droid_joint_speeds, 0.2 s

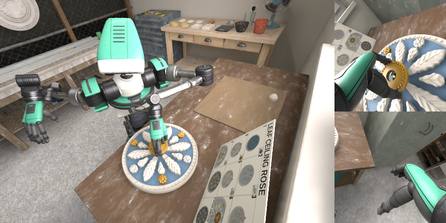R joints 112 129 -42 137 108 -95 33, 285 -414 1021, -2 2 -100, 93 -36 -2, 96, tips 15 -12 123, 21 106 124, 4 107 126, -12 107 121, -28 104 102. L joints 119 35 -88 120 66 -77 70, 503 -12 879, 2 -1 -100, -94 33 -2, 88, tips 14 4 124, 24 -99 126, 6 -98 125, -10 -42 56, -22 -42 51. Torso joints 109. Base. Camera 930 -107 1486, -68 27 -68, 45 89 -10

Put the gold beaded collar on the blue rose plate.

[0.00, 0.00, 0.00, 0.00, 0.00, 0.00, 0.00, 0.00, 0.000, 0.000, 0.000, 0.000, 0.000, 0.000, 0.000, 0.000, 0.000, 0.000, 0.000, 0.000, 0.000, 0.000, 0.000, -0.08, -0.02, -0.06, 0.00, -0.12, 0.04, 0.04, 0.24, 0.000, 0.000, 0.000, 0.000, 0.000, 0.000, 0.000, 0.000, 0.000, 0.000, 0.000, 0.000, 0.000, 0.000, 0.000, 0.000, 0.000, 0.000, 0.00]
